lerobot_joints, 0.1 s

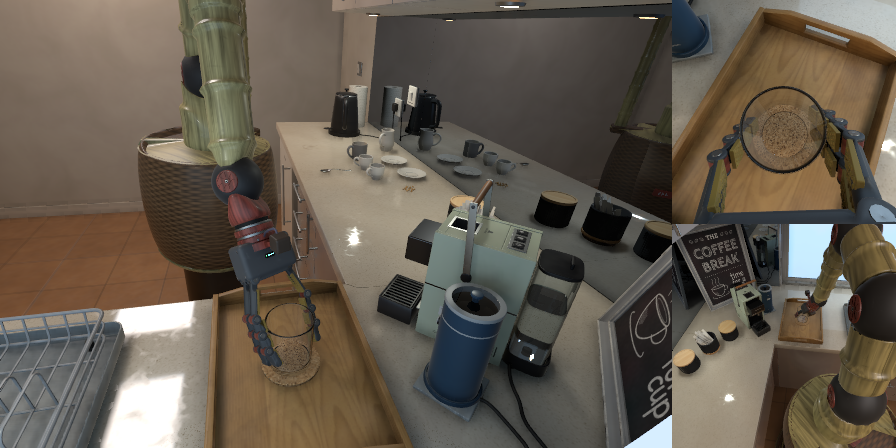R joints 37 18 52 85 121 12 42, 583 -357 61, 52 -17 -84, -31 -95 0, 75. Torso joints 370. Camera 856 -714 520, -44 77 -47, 85 52 5
{"j1.pos": 37.3, "j2.pos": 18.1, "j3.pos": 51.6, "j4.pos": 84.8, "j5.pos": 120.9, "j6.pos": 12.0, "j7.pos": 42.3, "grip.pos": 57, "t1.pos": 369.9}

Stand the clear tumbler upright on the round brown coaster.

{"j1.pos": 37.3, "j2.pos": 18.1, "j3.pos": 51.4, "j4.pos": 85.1, "j5.pos": 120.7, "j6.pos": 12.1, "j7.pos": 42.4, "grip.pos": 81, "t1.pos": 369.9}
